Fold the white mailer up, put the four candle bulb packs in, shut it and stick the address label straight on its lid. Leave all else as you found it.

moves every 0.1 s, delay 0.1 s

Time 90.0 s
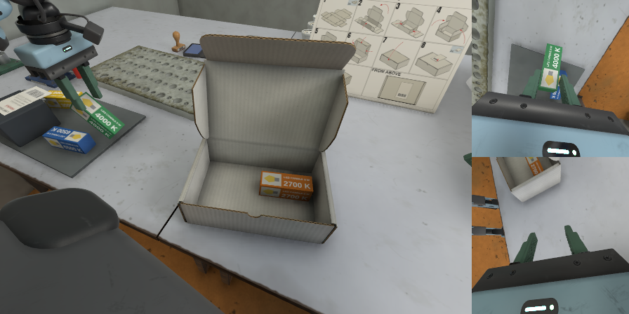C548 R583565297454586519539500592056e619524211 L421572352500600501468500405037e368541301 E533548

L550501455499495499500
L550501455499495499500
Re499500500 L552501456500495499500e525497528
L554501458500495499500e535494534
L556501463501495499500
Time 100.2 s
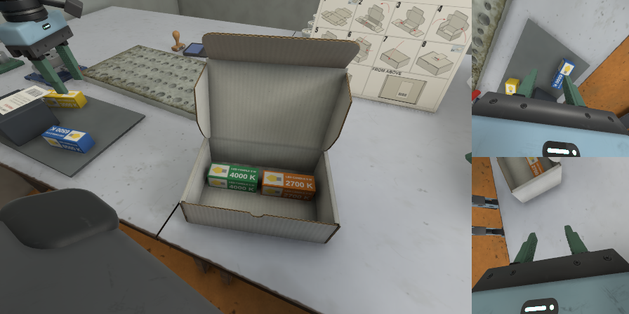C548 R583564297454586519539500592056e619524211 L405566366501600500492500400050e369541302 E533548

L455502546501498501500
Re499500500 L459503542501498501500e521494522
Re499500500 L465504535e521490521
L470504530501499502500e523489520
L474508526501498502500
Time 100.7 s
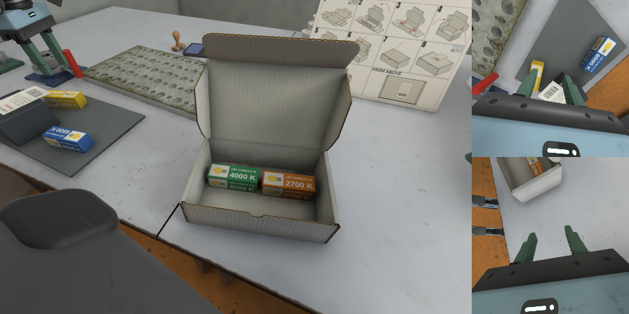C548 R583564297454586519539500592056e619523210 L384567387502600499495499400050e380538314 E533548

L480517520
L486525513
L492528507
L496524503
L498512501
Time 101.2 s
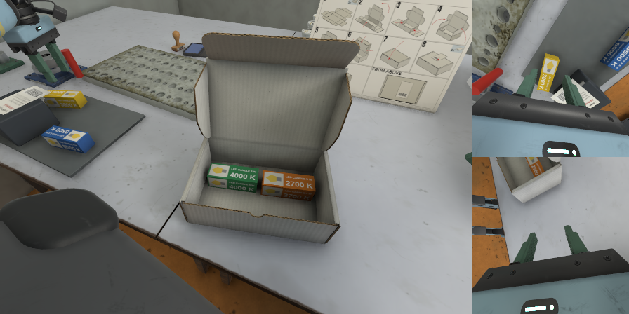C548 R583564297454586519539500592056e619523210 L376578395500600500496500400050e388538321 E533548

L500503501
hold
L500500500
L500504500
L500513501500502500500
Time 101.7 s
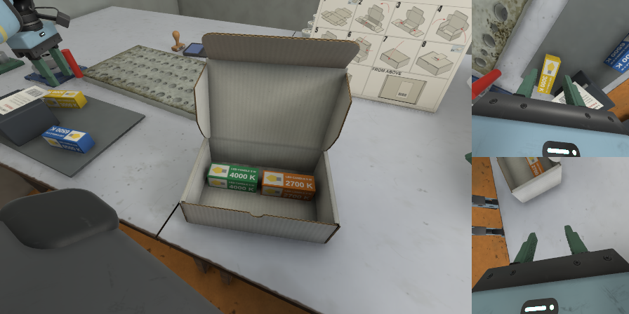C548 R583564297454586519539500592056e619523210 L376580395500600500496500400050e387539320 E533548

L500522501500503500500
L500527501500502500500
L500527501
L500524500
L500518500
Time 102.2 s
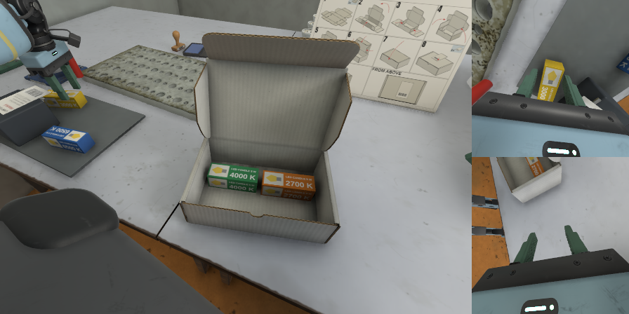C548 R583564297454586519539500592056e619523210 L376592396500600500493500400050e386543319 E533548

L500509500
hold
hold
L500500500500500500477
hold
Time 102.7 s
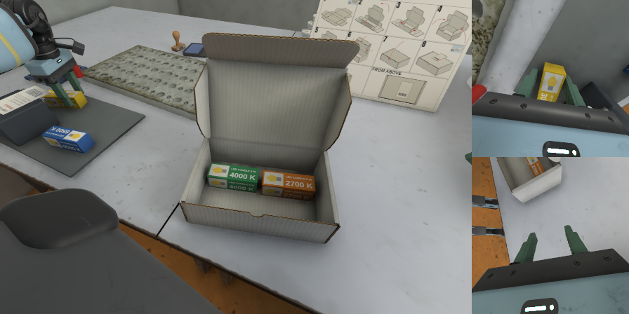C548 R583564297454586519539500592056e619523211 L376596396500600500493500400049e386545319 E533548

hold
hold
L500499500
L504492502
L509482504
L514470503
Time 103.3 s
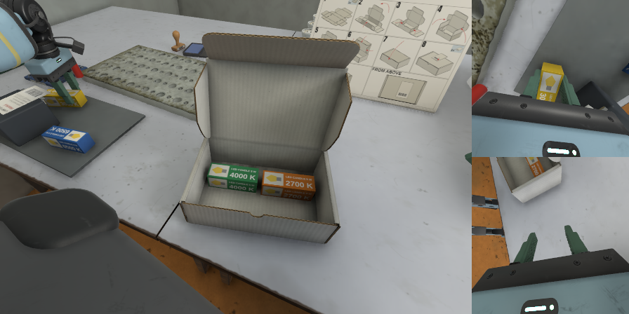C548 R583564297454586519539500592056e619523210 L377594396500600500493500400036e386544319 E533548

L515461501
L516455497500501500500
L516454492
L520463483
L525478474
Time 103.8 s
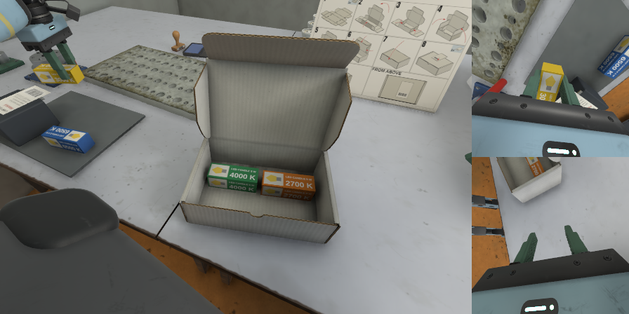C548 R583564297454586519539500592056e619523210 L385573395500600500493500400036e388538320 E533548

L530492467499501500500
L535499461
L538502456499502499500
L540503453
L541503452499501499500
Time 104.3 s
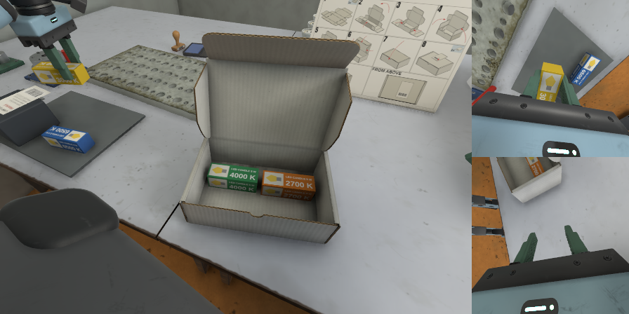C548 R583564297454586519539500592056e619523210 L402568377499600501491501400036e375540309 E533548

L543504451499501500500
L543504451499502500500
L543503451
L543503451498502499500
L543503451
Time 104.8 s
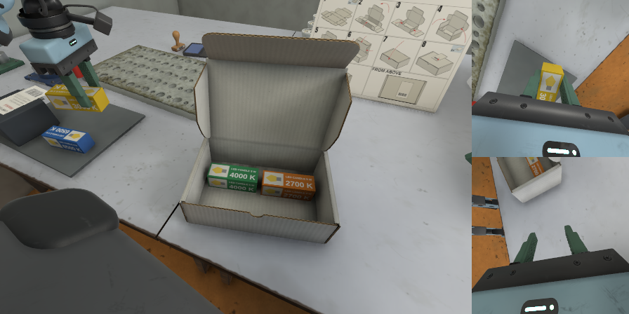C548 R583564297454586519539500592056e619523211 L425569351499600502488501401036e370541303 E533548

L543503451499501499500
L543503451499502499500
Re499500500 L544504453e520494522
Re500501500 L547504455499501500500e529490529
L551503459e541490536
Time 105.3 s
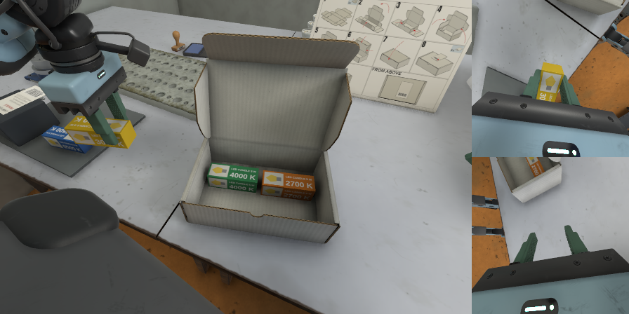C548 R583564297454586519539500592056e619524211 L448571325500600501485501401036e376540310 E533548

L554503465499501499500e552490539
L558503473500501499500e562488539
L561504480501501499500e569488533
L563504487501501499500
L564503492501500499500
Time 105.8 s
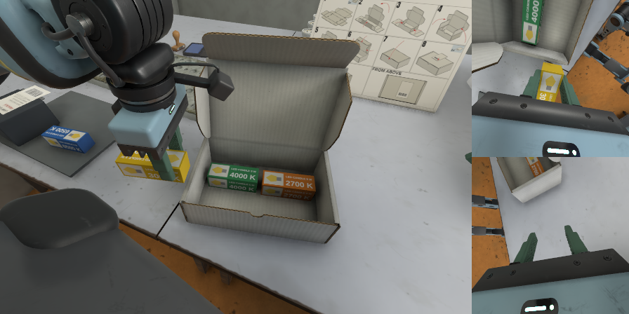C548 R583564297454586519539500592056e619524211 L477572308500600503484503401036e405534330 E533548

L556503494501500499500
L543503496501500499500
L527502498
L512501499
hold
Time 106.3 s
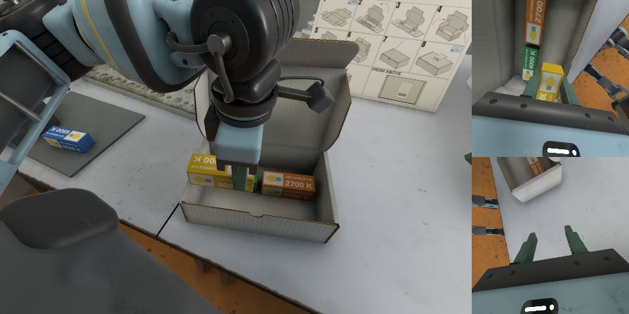C548 R583564297454586519539500592056e619524211 L502573305500600505484505401036e434532335 E533548

hold
hold
L500512501e499503500
L501524502e499510501
L501534502e497515502
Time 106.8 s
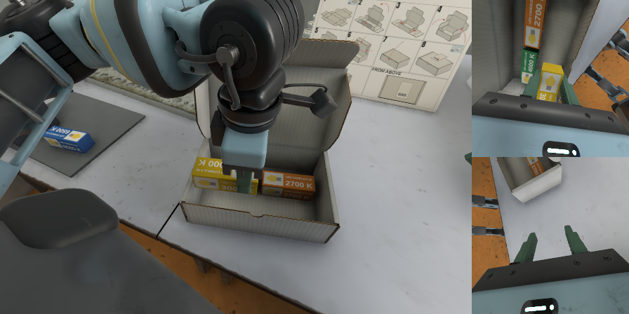C548 R583564297454586519539500592056e619524211 L503577305501600505484505401036e434532336 E533548

L500538502e499519501
L500534502
L500526501
L500519501
L500515501
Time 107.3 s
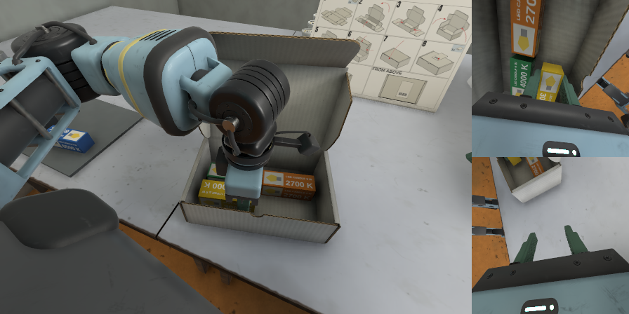C548 R583564297454586519539500592056e619524210 L503593306501600505484505401036e433541336 E533548

L500509501
hold
hold
L500500500500500500511
hold
hold
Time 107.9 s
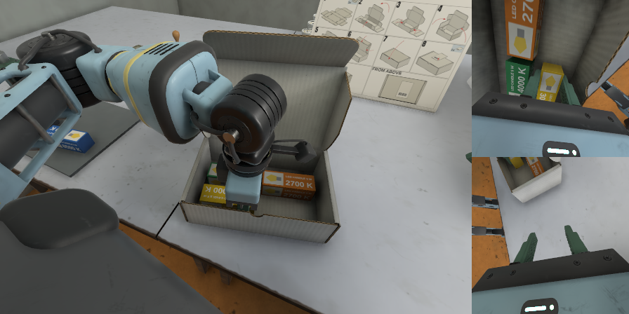C548 R583564297454586519539500592056e619524211 L503596306501600505484505401040e433544336 E533548

hold
L500498500
L500485499
L500470499
L498458499
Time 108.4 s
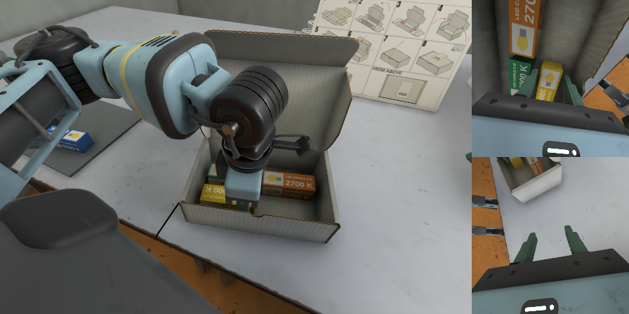C548 R583564297454586519539500592056e619524210 L503592306501600505484505401047e433543336 E533548

L494454498e496474498
L483463500e483478497
L469476502499500501500
L452487505498500501500
L439494507498500501500
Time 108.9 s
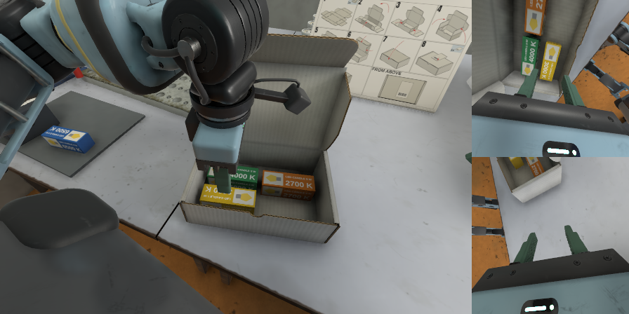C548 R583564297454586519539500592056e619524211 L493574306501600504483504401047e426532335 E533548

L433496510498500500500
L432497514498501501500
L434498520498501501500
L435498525498501501500
L436499529499502501500
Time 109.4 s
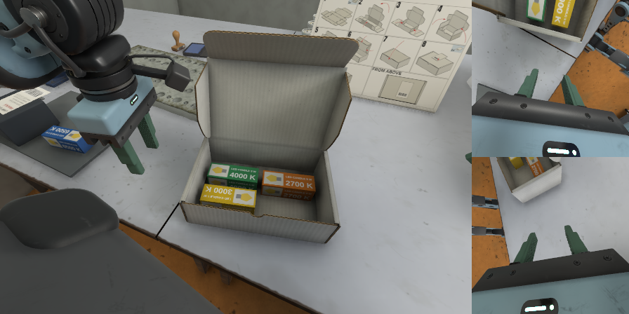C548 R583564297454586519539500592056e619524210 L458572315501600501483501401047e387538319 E533548

L437499533500503501500
L438500535500503501500
L440500537500502500500e475507463
L439501538500502500500e483508472
L439501538501503501500
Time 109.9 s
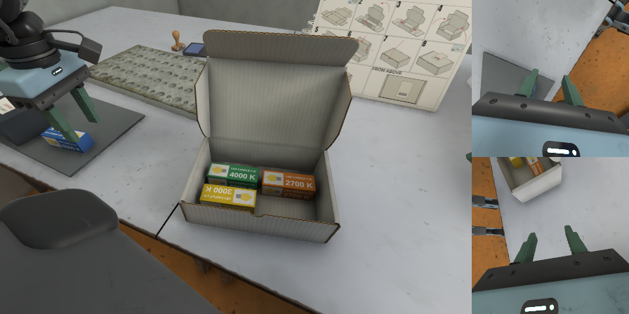C548 R583563297454586519539500592056e619523210 L424571333501600499479500402047e364541294 E533548

L441502537501503501500
L445505534500502501500
L457512527
L472520518501501501500
L487525509e498504496
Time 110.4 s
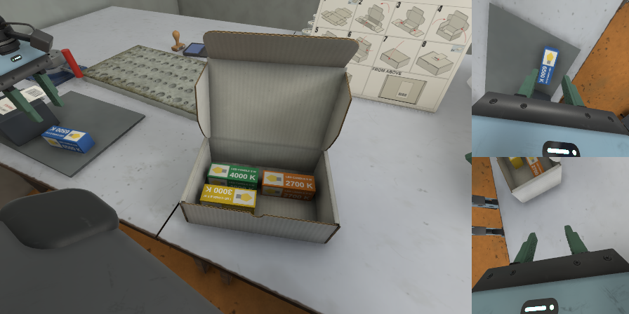C548 R583564297454586519539500592056e619524210 L397575349501600499475499403047e360543286 E533548

L496526504
L499517501
hold
hold
L501500501
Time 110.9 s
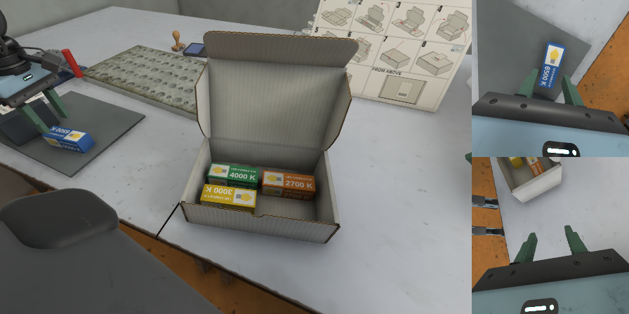C548 R583564297454586519539500592056e619524211 L395583351500600500474500403047e359544284 E533548

L501502501500500500505
L500513500500501500500
L500524500
L500528500500501500500
L500526500
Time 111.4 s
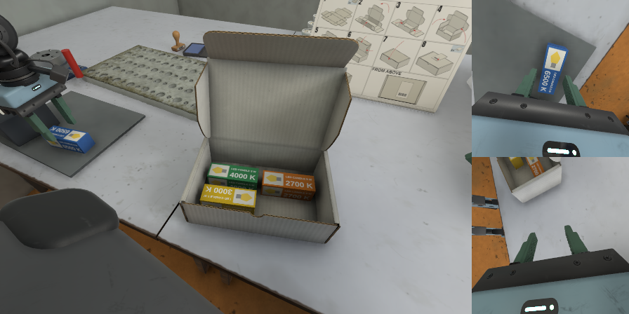C548 R583564297454586519539500592056e619524211 L395590351500600500473500404052e359544283 E533548

L500515500
hold
L500500500
hold
L500500500500500500474
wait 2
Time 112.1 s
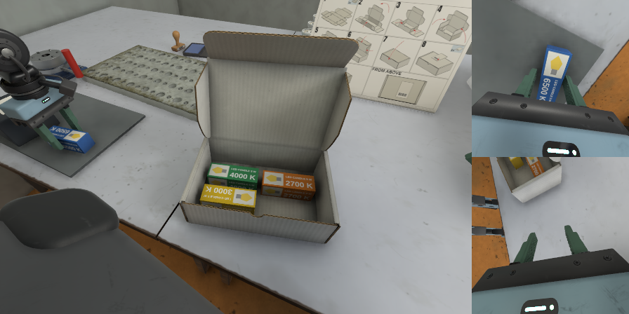C548 R583564297454586519539500592056e619524211 L395596351500600500473500404052e358544283 E533548

hold
L500498500
L500488500
L500475500e501503503
L500462500
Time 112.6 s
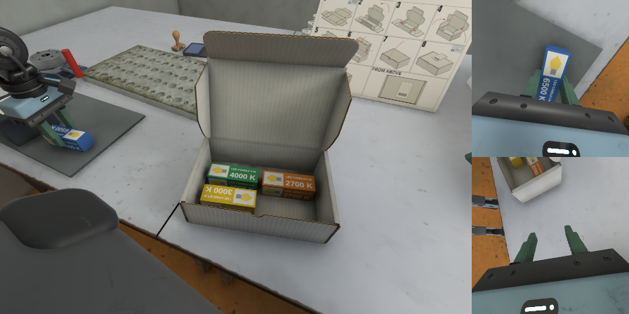C548 R583564297454586519539500592056e619524210 L395594351500600500473500404036e359543283 E533548

L502456498
L510460493
L520470488500499500500
L535482479500498500500
L547491471499498500500e505501511
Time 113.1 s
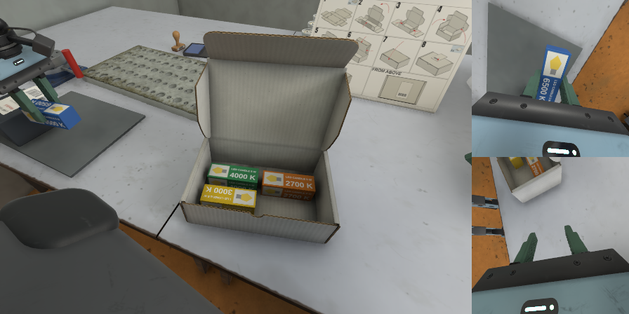C548 R583564297454586519539500592056e619524211 L399574348500600501474501404036e360543286 E533548

L553497467499498500500e507500514
L555500466499497500500e509498519
L557501465499497500500e514496525
L558500466500497499500
L558501466
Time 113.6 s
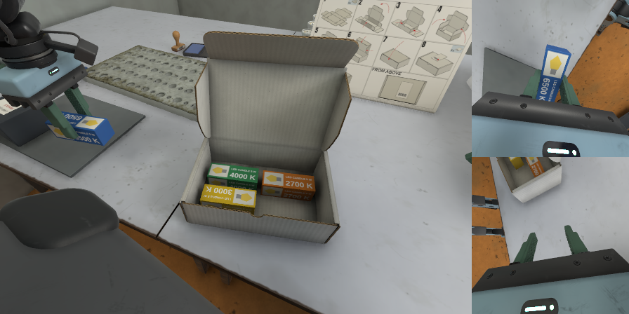C548 R583564297454586519539500592056e619524211 L428571330499600500478500402036e364542295 E533548

L559501468499499499500
L561501470
L563501473e556488550
L564501476500501500500e565485547
L565501479500503499500e571487540
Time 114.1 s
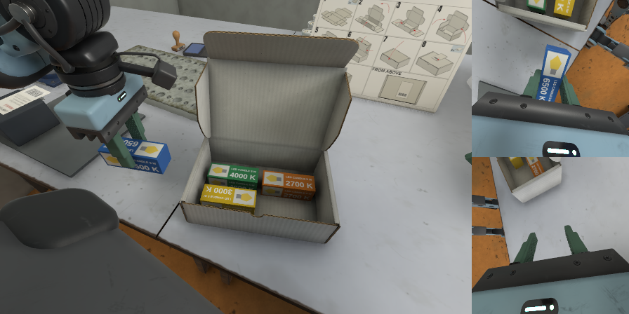C548 R583564297454586519539500592056e619524211 L460572314500600500480500402036e386538319 E533548

L566502483500504499500e575490532
L567502486500505499500e574491524
L567502488500506499500
L568502490500506499500
L566503491500506499500
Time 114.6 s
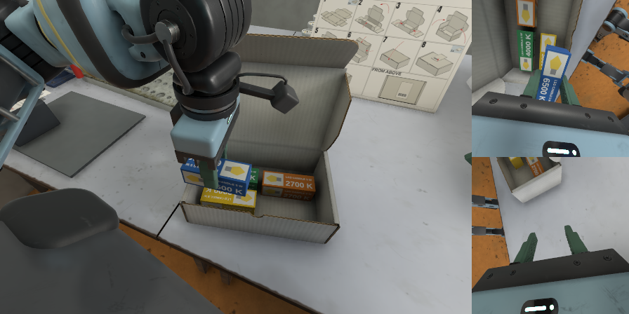C548 R583564297454586519539500592056e619524211 L495572305500600501472501404036e426532335 E533548

L561503492501506499500
L549502494501505499500e546496494
L534501496500504499500
L519501498
hold
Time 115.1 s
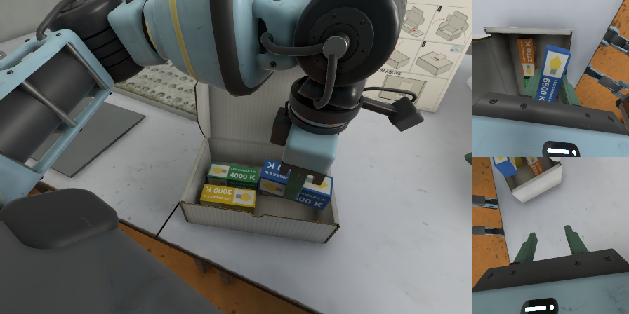C548 R583564297454586519539500592056e619524211 L523573301500600501463501407036e454531333 E533548

hold
hold
B500498503
B502492511
B504484522
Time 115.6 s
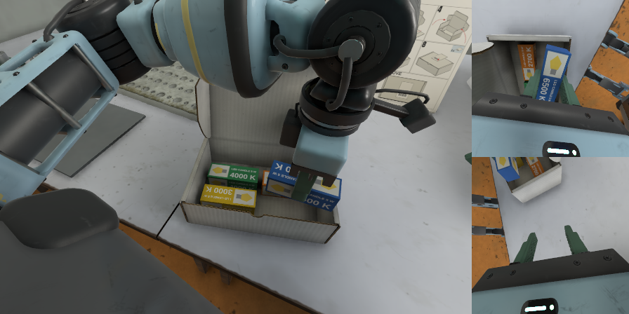C548 R583564297454586519539500592056e619524210 L525573300501600501463501407036e456531333 E533548

B505477532
B506472539
B507470543
B507471542
B506474537
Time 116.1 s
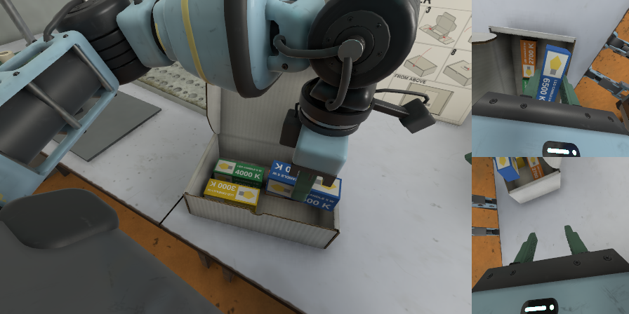C548 R583564297454586519539500592056e619524211 L525573301501600501463502407036e456531333 E533548

B505480529
B503487518
B501495507
hold
hold
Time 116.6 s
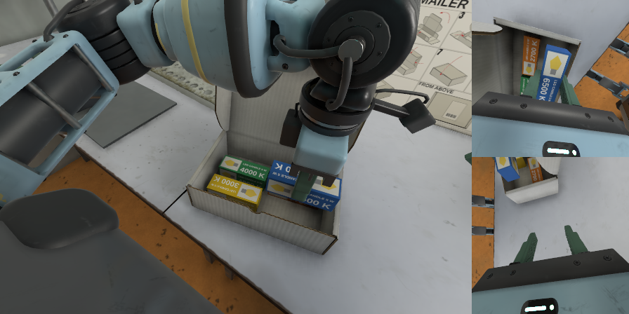C548 R583564297453586519539500592056e618524211 L524573300500600501463501407036e455531333 E533548

hold
hold
hold
hold
L500511500
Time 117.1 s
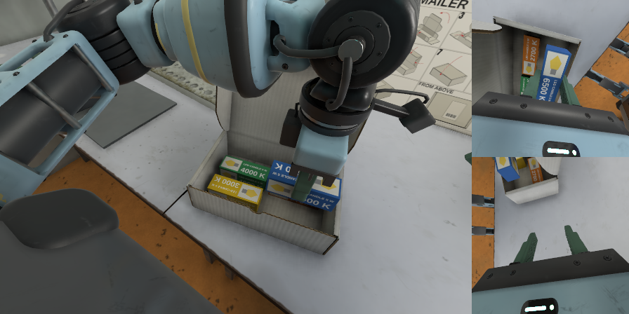C548 R583564297454586519539500592056e619524211 L524573300501600501463501407036e456531333 E533548

L500524501500499500500
L500535502
L500539501
L500534500
L500526500
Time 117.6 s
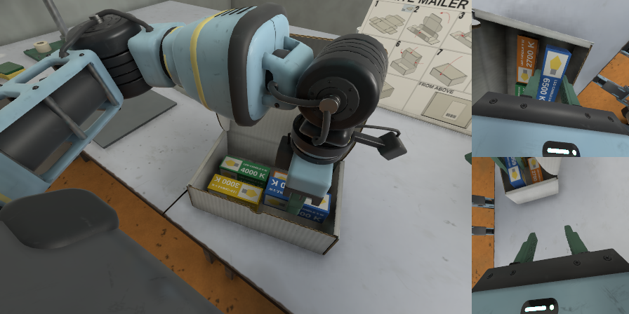C548 R583564297454586519539500592056e619524211 L524587301500600501463501407036e455539334 E533548

L501519500
L500515500
L500508500
L500503500
hold
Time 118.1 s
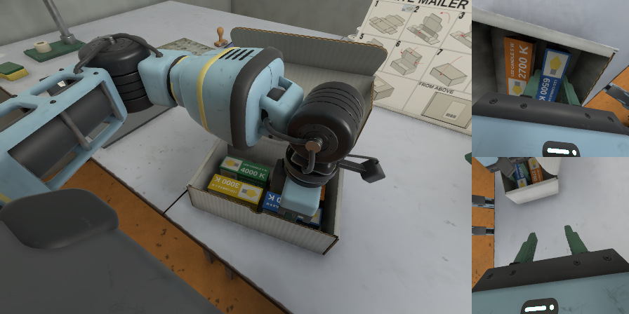C548 R583564297454586519539500592056e619524211 L525597301500600501463501407036e455545334 E533548

hold
R500500500500500500465 L500500500501500500513
hold
hold
hold
hold
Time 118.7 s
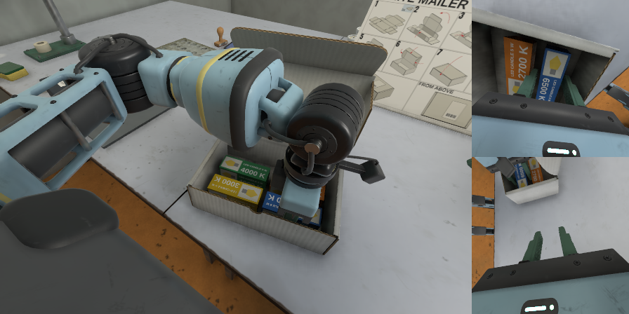C548 R583564297454586519539500592026e619524211 L525597301501600502463502407049e455544334 E533548

hold
L500492500
L500479500
L499466499e498479500
L498456499e498472499
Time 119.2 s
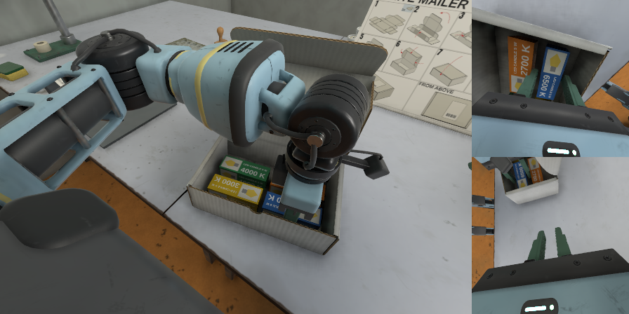C548 R583564297454586519539500592021e619524211 L525593301501600502463502407049e455542334 E533548

L492457502499500499500
L483470505498500497500
L469482510497500495500
L455491515496500493500
R495496501500500501500 L446496518496500491500
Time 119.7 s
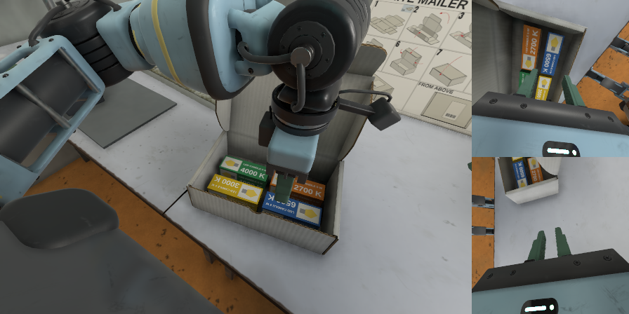C548 R583564297454586519539500592021e619524211 L517575303505600500463502407049e445534335 E533548

R486488502501500503500 L441497519496501490500
R475478503502499505500 L440497520495501490500e410510478
R465469504503499507500 L440496521494500490500
R459463505504500509500 L445495525494500487500
R456461505504500510500 L454494530493500483500
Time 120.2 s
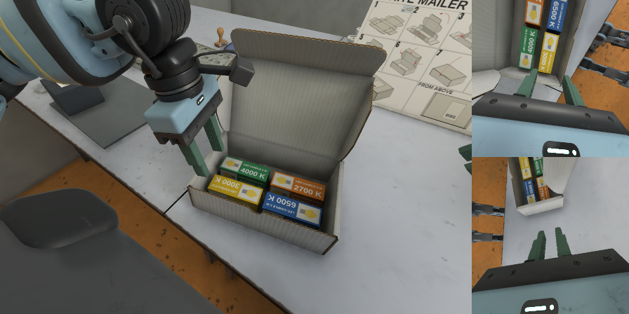C548 R573556299447582522538500593021e618522212 L486573314524597491463500407049e398540327 E533548

R456460505504499510500 L467491536491500480500
R457462505503499509500e490487512 L480489542490500476500
R464468504503499508500e491487509 L490489540491500477500
R475477503503500506500 L494491531494500483500
R486486502502500504500 L498494519497500489500
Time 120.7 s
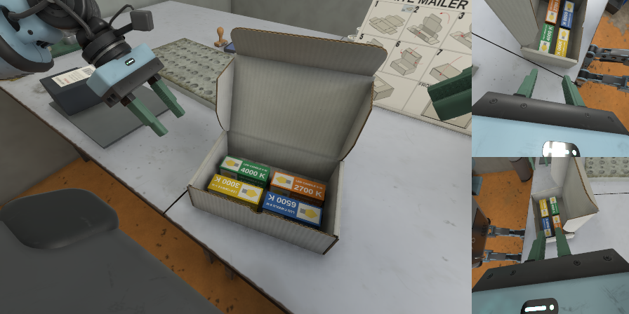C548 R550535301434571526537500593021e613515218 L470568333558578476463499407049e373542307 E533548

R494495501 L500498508
hold
hold
hold
hold
R494495511498500502500 L504500504494499501460
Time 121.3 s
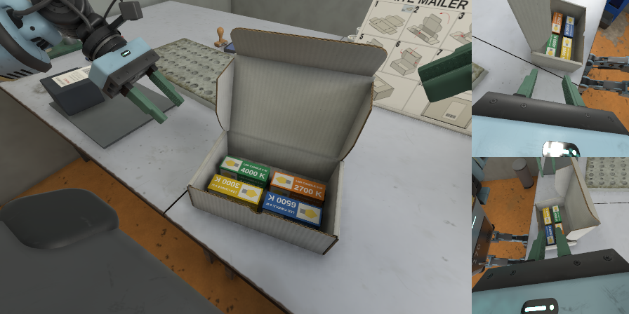C548 R546531302432568527537500593021e612515219 L469566338566571474463500407049e373543307 E533548

R487490524496500505500 L508500509488499502460
R480487537494501508500 L512501515483499503460
R476483545492501510500 L515501519479498503467
R474482546492501509500 L516500519478498504500e532505527
R472484544493501509500 L516500519478498504500e534503526
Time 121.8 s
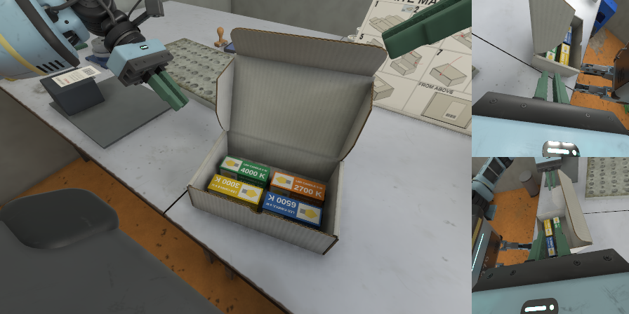C548 R538525316425562522537512592021e602514234 L474566344564565459465477409004e382545316 E533548

R471493534496501507500 L517499519477498504500
R470504523498501504500 L517499520477498504500
R475512512 L515499518480498503500
R481518504 L513499514484498502500
R488520496504500499500e511504495 L517499507489499502500
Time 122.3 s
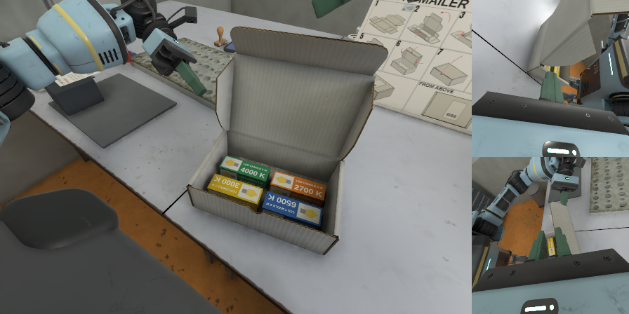C548 R523524332419556518536523590021e584516251 L482565355561548437472439426000e402548328 E533548

R493518490508500497500 L523499499493500501500
R495515484512500495500 L531499492
R493512481515500494500 L537500487
R493510481518500493500 L539500484
R493511482518500493500 L539501483
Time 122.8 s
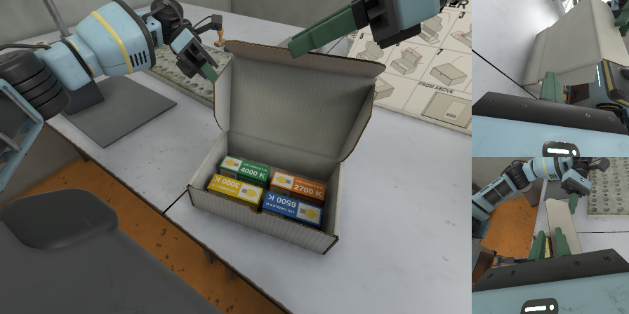C548 R518533326423557528537505593021e594517244 L497565353561541432473430434000e413550333 E533548

R494513483518500493500 L538501482501499500500e515499504
R494514484519500492500 L538502480e514498503
R495514485519500492500 L534502481501500499500
R495514486517500493500 L529503483502500499500
R495515488516500493500 L516504484503499499500
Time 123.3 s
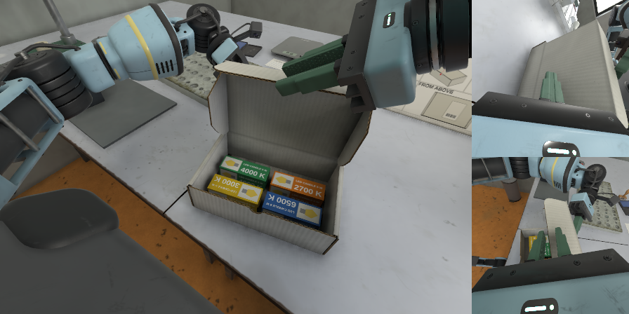C548 R515539317431554549535466587021e603513233 L517566343561542433473431433000e422550335 E533548

R495517489517500492500 L503505482503499499500
R494518487514498493500e488469488 L496505484503500498500
R493516488508498496500e504505499 L496504490504500498500
R498512495505500498500e518538508 L498504494504500499500
R502511499504502499500e516538508 L499504495503500499500
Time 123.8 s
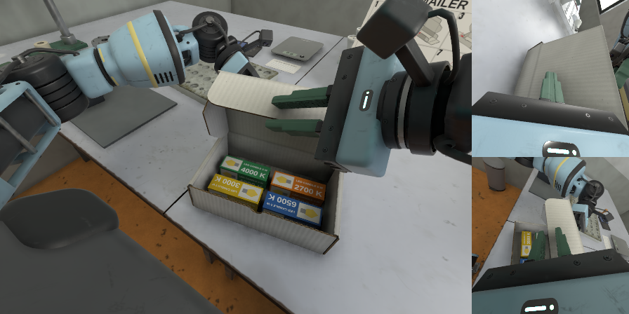C548 R511547310435547561528441575021e602504227 L521568335563544436472436429000e419551334 E533548

R501510497504502498500e510525504 L498504495503500498500
R498510496504501498500e507522504 L497503495503500498500
R498511496504501498500e508525504 L497504494504501499500
R499516495e508531505 L497506494506501499500
R498520492501501500500 L497508494508500498500
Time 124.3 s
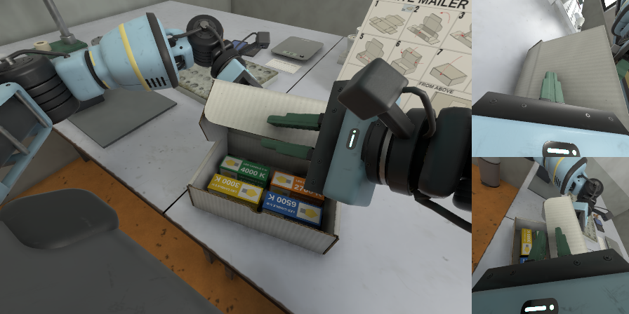C548 R510553307438543565527434570021e608519229 L520570332564546439470442425000e415552333 E533548

R498517494 L497508495507500498500
hold
hold
hold
R501510500 L498506497504501499500
